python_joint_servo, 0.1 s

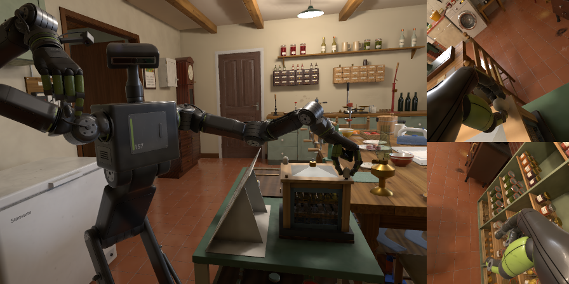R joints 10 117 25 110 112 -79 29, 375 -357 487, 0 0 -100, 100 0 0, 22, tips 15 21 124, 15 72 125, 6 43 74, -10 40 66, -21 39 60. L joints 71 34 -44 62 31 -82 46, 681 364 241, 5 -1 -100, -85 -53 -4, 15, tips 14 -31 124, 24 -61 125, 6 -61 125, -10 -43 56, -22 -41 51. Torso joints 435. Base. Camera 1015 -582 514, -70 70 -17, 71 70 -4
right.servo_j([0.183, 2.044, 0.440, 1.911, 1.951, -1.372, 0.512])
right.gripper.move(0.022)
right.move_thumb(0.015, 0.021, 0.124)
right.move_index(0.015, 0.072, 0.125)
right.move_middle(0.006, 0.043, 0.074)
right.move_ring(-0.010, 0.040, 0.066)
right.move_little(-0.021, 0.039, 0.060)
left.servo_j([1.235, 0.588, -0.776, 1.089, 0.536, -1.434, 0.796])
left.gripper.move(0.015)
left.move_thumb(0.014, -0.031, 0.124)
left.move_index(0.024, -0.061, 0.125)
left.move_middle(0.006, -0.061, 0.125)
left.move_ring(-0.010, -0.043, 0.056)
left.move_little(-0.022, -0.041, 0.051)
torso.move(0.435)
base.move(0.000, 0.000, 0.000)

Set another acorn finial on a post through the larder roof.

right.move_middle(0.006, 0.043, 0.075)
left.servo_j([1.225, 0.587, -0.775, 1.087, 0.534, -1.425, 0.798])
left.gripper.move(0.000)
left.move_thumb(0.016, -0.040, 0.121)
left.move_index(0.023, -0.057, 0.124)
left.move_middle(0.006, -0.058, 0.124)
left.move_little(-0.021, -0.042, 0.051)
